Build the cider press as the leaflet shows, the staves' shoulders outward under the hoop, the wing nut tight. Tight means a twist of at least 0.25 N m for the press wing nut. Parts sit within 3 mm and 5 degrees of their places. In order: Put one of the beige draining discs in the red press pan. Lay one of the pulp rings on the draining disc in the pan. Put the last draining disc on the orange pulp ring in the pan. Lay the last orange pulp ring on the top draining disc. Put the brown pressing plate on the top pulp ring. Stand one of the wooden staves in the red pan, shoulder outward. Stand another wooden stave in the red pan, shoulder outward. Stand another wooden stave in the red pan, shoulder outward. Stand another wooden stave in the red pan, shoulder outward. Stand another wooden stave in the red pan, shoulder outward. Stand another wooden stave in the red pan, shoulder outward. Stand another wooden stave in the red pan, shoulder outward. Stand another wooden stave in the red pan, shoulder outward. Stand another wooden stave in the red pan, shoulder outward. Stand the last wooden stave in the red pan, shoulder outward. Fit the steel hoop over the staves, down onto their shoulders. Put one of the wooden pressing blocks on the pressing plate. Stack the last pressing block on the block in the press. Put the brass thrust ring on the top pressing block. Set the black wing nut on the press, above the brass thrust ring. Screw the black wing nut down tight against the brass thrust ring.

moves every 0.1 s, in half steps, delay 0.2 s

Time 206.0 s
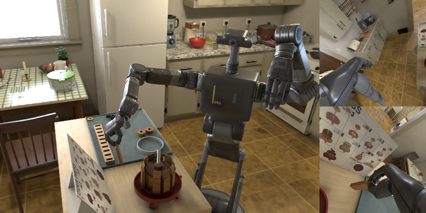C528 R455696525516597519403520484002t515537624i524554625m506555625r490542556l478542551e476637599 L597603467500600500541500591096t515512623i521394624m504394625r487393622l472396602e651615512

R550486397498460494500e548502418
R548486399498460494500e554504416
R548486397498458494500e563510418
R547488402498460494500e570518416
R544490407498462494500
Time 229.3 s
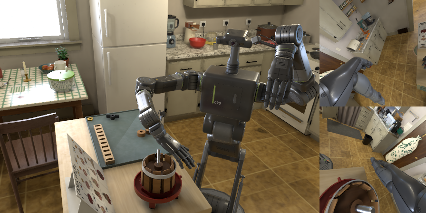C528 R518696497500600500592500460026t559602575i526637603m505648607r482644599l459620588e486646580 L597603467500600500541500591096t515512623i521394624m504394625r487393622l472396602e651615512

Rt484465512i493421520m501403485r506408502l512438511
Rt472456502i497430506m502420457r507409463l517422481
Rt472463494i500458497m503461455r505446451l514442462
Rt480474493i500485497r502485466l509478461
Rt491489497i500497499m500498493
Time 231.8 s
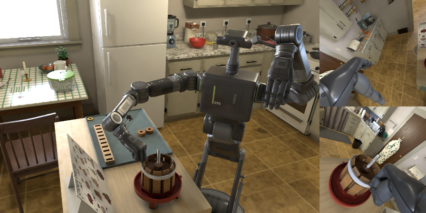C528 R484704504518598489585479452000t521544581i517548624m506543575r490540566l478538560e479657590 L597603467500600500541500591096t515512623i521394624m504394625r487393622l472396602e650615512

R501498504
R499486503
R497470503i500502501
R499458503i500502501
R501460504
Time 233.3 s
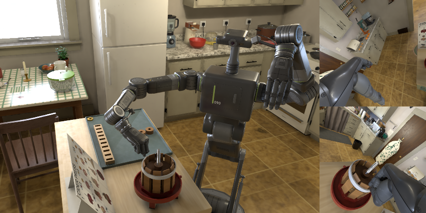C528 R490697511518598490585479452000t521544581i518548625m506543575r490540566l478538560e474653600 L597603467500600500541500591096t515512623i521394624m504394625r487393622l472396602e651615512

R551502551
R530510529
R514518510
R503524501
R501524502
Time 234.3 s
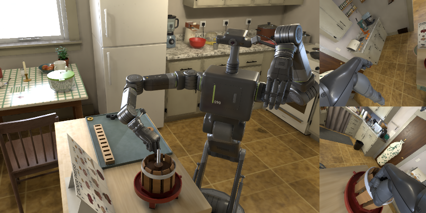C528 R499704521518598489585479452000t521544581i518548625m506543575r490540566l478538560e470655612 L597603467500600500541500591096t515512623i521394624m504394625r487393622l472396602e651615512

R501490504
R502476506
R502462506
R502458506
R503464503
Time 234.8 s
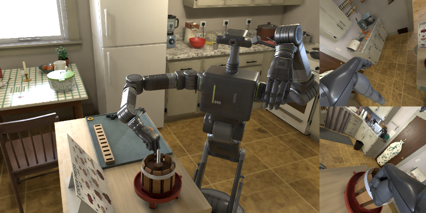C528 R499701522518598489585479452000t521544581i517548625m506543575r490540566l478538560e470654612 L597603467500600500541500591096t515512623i521394624m504394625r487393622l472396602e651615512

R503478501
hold
hold
hold
hold
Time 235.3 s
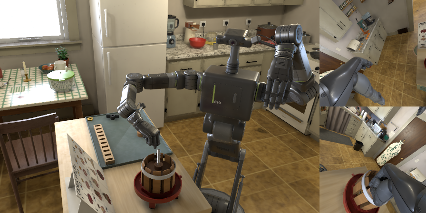C528 R499696522518598489585479452000t521544581i517548625m506543575r490540566l478538560e470653613 L597603467500600500541500591096t515512623i521394624m504394625r487393622l472396602e651615512

R510474491e502482487
R518452476
R535444445
R551460420
R560484404
R562506401e546498398
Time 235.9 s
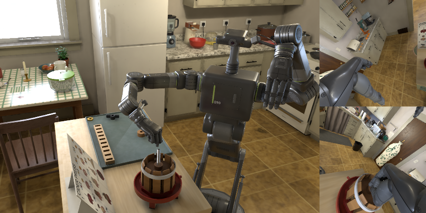C528 R504688513518598489585479452000t521544581i517548625m506543575r490540566l478538560e473649603 L597603467500600500541500591096t515512623i521394624m504394625r487393622l472396602e651615512

R559530406e551510407
R554544412e555522408
R543550430e550526426
R532542448
R518536471498500501500
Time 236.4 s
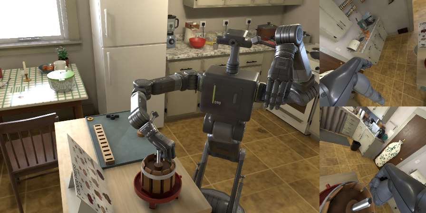C528 R517695490518598490585479452000t521544581i517548625m506543575r490540566l478538560e485652581 L597604467500600500541500591096t515512623i521394624m504394625r487393622l472396602e651615512

R508542491
R501544502
R499540504
R497526505
R497510505
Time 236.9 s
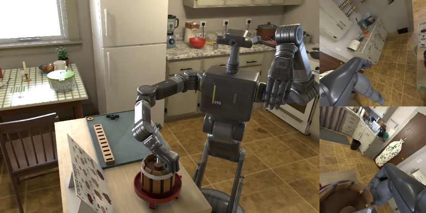C528 R519705486518598490585479452000t521544581i517548625m506543575r490540566l478538560e488657577 L597603467500600500541500591096t515512623i521394624m504394625r487393622l472396602e651615512

R496506508
R496506508
hold
hold
hold
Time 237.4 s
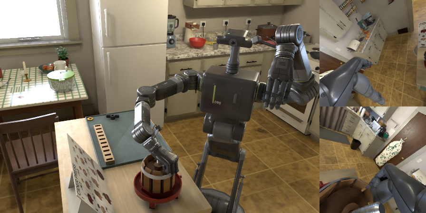C528 R518706487518598489585479452000t521545580i517548625m506543575r490540566l478538560e487658577 L597603467500600500541500591096t515512623i521394624m504394625r487393622l472396602e651615512

hold
R503506501
R504502499t499498501
R504484499
R501462502e499478498
R501444502e498470501
R501442504t500501500e500470500
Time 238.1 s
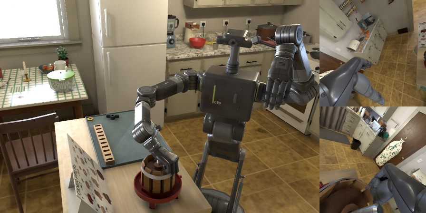C528 R519704486518598490585480452000t520543581i517548625m506543575r490540566l478538560e488657577 L597603467500600500541500591096t515512623i521394624m504394625r487393622l472396602e651615512

R502462506
hold
R501498502
hold
hold
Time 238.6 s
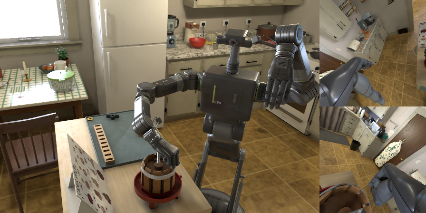C528 R519696487518598489585479452000t521544581i517548625m506543575r490540566l478538560e487652577 L597603467500600500541500591096t515512623i521394624m504394625r487393622l472396602e651615512

R468498504
R433500508
R399502519
R389504532e492506507
R387506554e476502524
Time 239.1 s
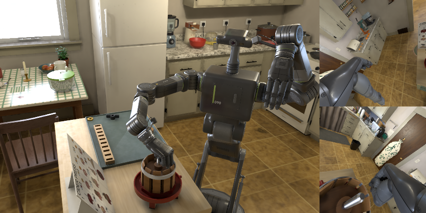C528 R508696488518598489585479452000t521544581i517548625m506543575r490540566l478538560e487654578 L597603467500600500541500591096t515512623i521394624m504394625r487393622l472396602e651615512

R398504569e465502544
R420502573502500499500e465504549
R446500563e471502542
R473510540
R490518516500500500500
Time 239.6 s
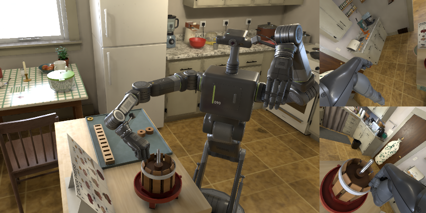C528 R486698502519598490585479452000t521544581i517548625m506543575r490540566l478538560e480654588 L597603467500600500541500591096t515512623i521394624m504394625r487393622l472396602e651615512

R503522501
R504522499
R501520504
R499516504
R499508504
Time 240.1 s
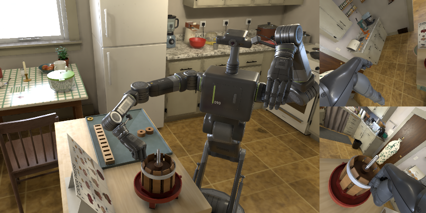C528 R484704504519598490585479452000t521544581i517548625m506543575r490540566l478538560e479657590 L597603467500600500541500591096t515512623i521394624m504394625r487393622l472396602e651615512

hold
R503496503
R501490502
R499476503
R496462501
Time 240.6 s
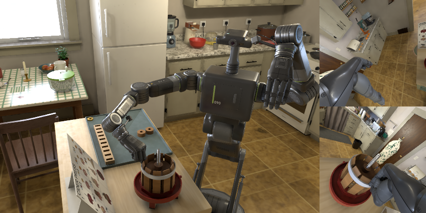C528 R484703505519598490585479452000t521544581i517548625m506543575r490540566l478538560e479657590 L597603467500600500541500591096t515512623i521394624m504394625r487393622l472396602e651615512

R499458503
R501464502
R503478503
R503488501
hold
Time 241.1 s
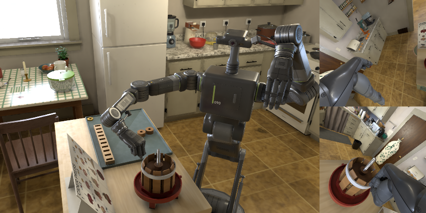C528 R483696505519598490585479452000t521544581i517548625m506543575r490540566l478538560e479654590 L597603467500600500541500591096t515512623i521394624m504394625r487393622l472396602e651615512

hold
R521500521e484494530
R542502541
R562502565
R569500573498500501500
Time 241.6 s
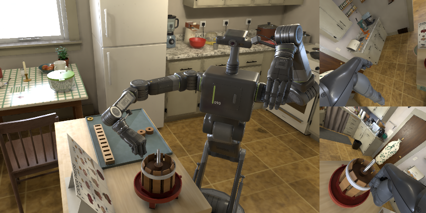C528 R488697509518598490585479452000t521544581i517548625m506543575r490540566l478538560e476654595 L597603467500600500541500591096t515512623i521394624m504394625r487393622l472396602e650615512

R565502568
R551504551e484496551
R531510526
R514518510
R503526503
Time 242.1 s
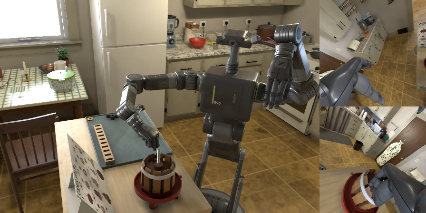C528 R499698521518598489585479452000t521544581i517548625m506543575r490540566l478538560e470653611 L597603467500600500541500591096t515512623i521394624m504394625r487393622l472396602e651615512

R501522502
R499518503
R499514504
R499510504
R501502504
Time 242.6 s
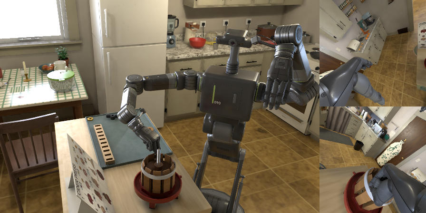C528 R499704521518598489585479452000t521544581i517548625m506543575r490540566l478538560e470656611 L597603467500600500541500591096t515512623i521394624m504394625r487393622l472396602e651615512

R501496502
R501488502
R501474504
R502462506
R502460506
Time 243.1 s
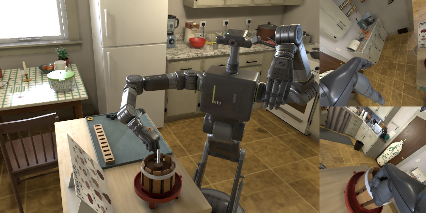C528 R499701522518598489585479452000t521544581i517548625m506543575r490540566l478538560e470655612 L597603467500600500541500591096t515512623i521394624m504394625r487393622l472396602e651615512

R503464503
hold
R503490501
hold
hold
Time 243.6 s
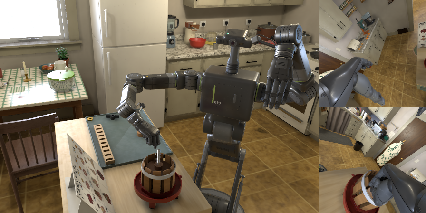C528 R499696522518598489585479452000t521544581i517548625m506543575r490540566l478538560e470653613 L597603467500600500541500591096t515512623i521394624m504394625r487393622l472396602e651615512

hold
R510474491
R520454475e506476473
R538446446
R554460423
R565482407
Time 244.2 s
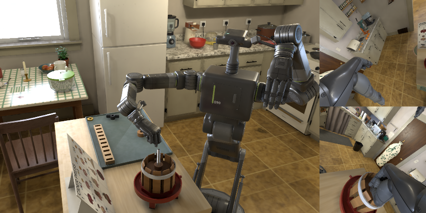C528 R502690518518598489585479452000t521544581i517548625m506543575r490540566l478538560e471650608 L597603467500600500541500591096t515512623i521394624m504394625r487393622l472396602e651615512

R565504405
R564530409e548506410
R557546420
R547548435
R535542450
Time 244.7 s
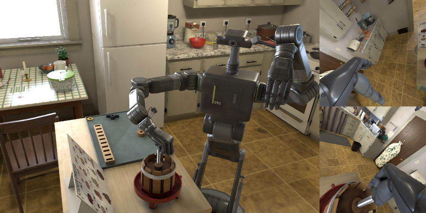C528 R517694493518598490585479452000t521544581i517548625m506543575r490540566l478538560e481650585 L597603467500600500541500591096t515512623i521394624m504394625r487393622l472396602e650615512

R521538473
R508542491
R501542502
R499540504
R499526504
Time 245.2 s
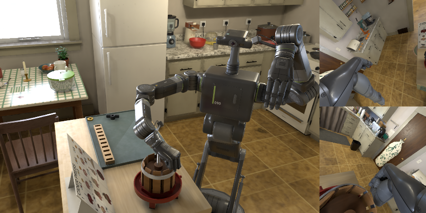C528 R520704488518598489585479452000t521544581i517548625m506543575r490540566l478538560e487657578 L597603467500600500541500591096t515512623i521394624m504394625r487393622l472396602e651615512

R497512505
R495506506
R495506506t501499500
hold
R497506505
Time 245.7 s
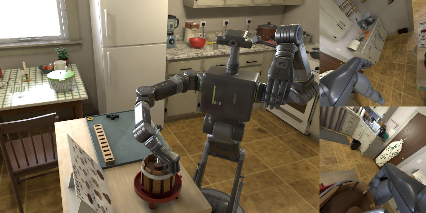C528 R520706488518598489585479452000t521545580i517548625m506543575r490540566l478538560e486658579 L598603467500600500541500591096t515512623i521394624m504394625r487393622l472396602e650615512

Rt500499501
hold
R503506501
R504502501t500498501
R504484501
R503464501e500476500
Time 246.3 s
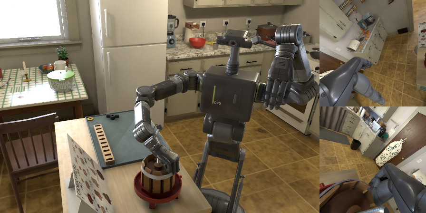C528 R520706488518598489585479452000t521545580i517548625m506543575r490540566l478538560e486658579 L597603467500600500541500591096t515512623i521394624m504394625r487393622l472396602e650615512

R501444502500500500500
R501444504t500501500
R501460504
hold
hold
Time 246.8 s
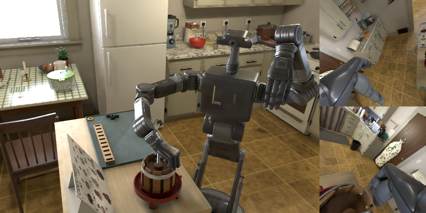C528 R520697488518598490585479452000t521543581i517548625m506543575r490540566l478538560e486653579 L597603467500600500541500591096t515512623i521394624m504394625r487393622l472396602e651615512

hold
hold
R505514503
R508530504
R506544505
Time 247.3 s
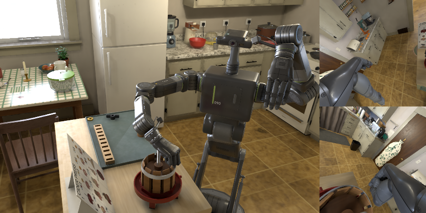C528 R520696488518598490585479452000t521544581i517548625m506543575r490540566l478538560e486653579 L597603467500600500541500591096t515512623i521394624m504394625r487393622l472396602e651615512

R503544503
R499536503
R499524503
R497508505
R496506508
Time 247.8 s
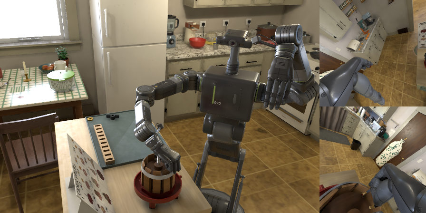C528 R521706488518598490585479452000t521544580i517548625m506543575r490540566l478538560e486658579 L597603467500600500541500591096t515512623i521394624m504394625r487393622l472396602e651615512

R494506508
R494506506
Rt499499500
Rt499499501
R501504502t499498501
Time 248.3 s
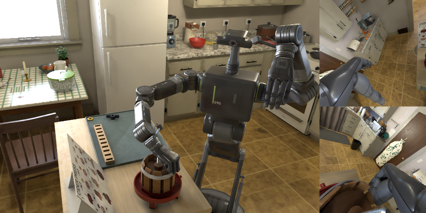C528 R520706489518598490585480452000t521545580i517548625m506543575r490540566l478538560e486658579 L598603467500600500541500591096t515512623i521394624m504394625r487393622l472396602e650615512

R504500499
R503482497e505484494
R503460497
R502442499
R503444503t500501500
R501462504
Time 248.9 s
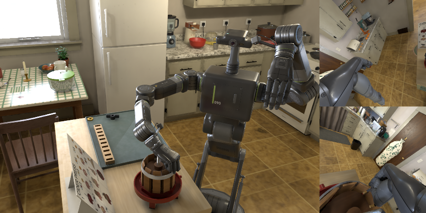C528 R520701488518598490585479452000t520543581i517548625m506543575r490540566l478538560e486655579 L597603467500600500541500591096t515512623i521394624m504394625r487393622l472396602e651615512

R501482504
hold
hold
hold
Rt500500502i500503501
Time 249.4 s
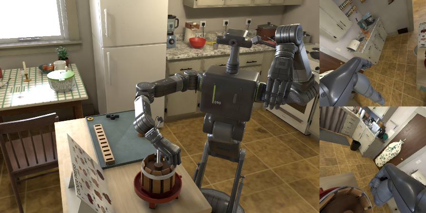C528 R520696489518598490585479452000t521544581i517548625m506543575r490540566l478538560e486653579 L597603467500600500541500591096t515512623i521394624m504394625r487393622l472396602e651615512

Rt500498517i499517504m499501511
Rt497481538i501533504m498514534
Rt496458541i503547500m499537547
Rt495448525i505538497m501558538
Rt497461507i506529495m502549518l501501500
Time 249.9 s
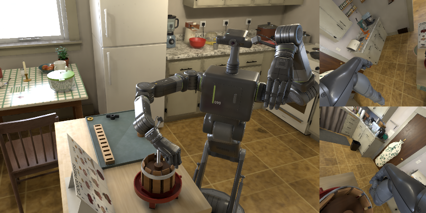C528 R521696489518598490585479452022t518529616i518576629m505555608r490540566l478538560e486653579 L597603467500600500541500591096t515512623i521394624m504394625r487393622l472396602e651615512

Rt499480499m502530503
Rt500492498
Rt500497499
R503496503t500505501i501501500m500499500
R507476510t500509501i501495500m500492500
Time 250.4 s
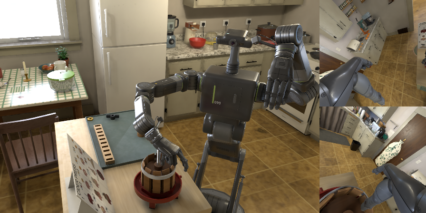C528 R520696489518598490585479452096t515489623i523602626m507606626r490540566l479539560e486653579 L597603467500600500541500591096t515512623i521394624m504394625r487393622l472396602e651615512

R513452523501502502500t500509501i500490500m500489500
R525442553t500506500m500489499e470460545 Le498498501
R533456586501504504500t499505500i500498499m500496499
R513488609503504503500t499502500
R483516616503504503500t500509501i500497500m500496500r500500499l500500499
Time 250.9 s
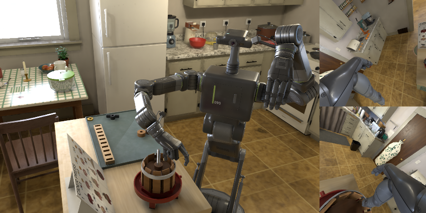C528 R524688495517598490585480451079t516498624i523592626m506594625r490540566l479539560e481646587 L597603467500600500541500591096t515512623i521394624m504394625r487393622l472396602e651615512

R460538615503504503500t500502500i500498500m500498500r500501500l500499500e453512605
R455544612503504503500t500507500i500496500m500497500l500500499e460512609
R456544610503504503500t500498500i500501500r500500501l501500500e468512608
R456542610504504505500i500501500
R459540611504504505500i500501500m500500501
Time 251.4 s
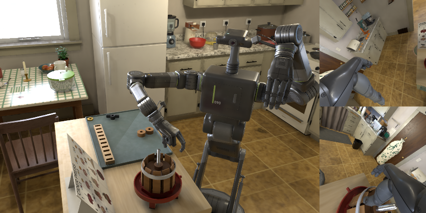C528 R519694522513599491583484447070t515506625i524590625m506591625r490541566l478539559e470648613 L597603467500600500541500591096t515512623i521394624m504394625r487393622l472396602e651615512

R457542612504504505500
R457542612
R456542610503502503500
R457542612506504505500
R458542609506504505500
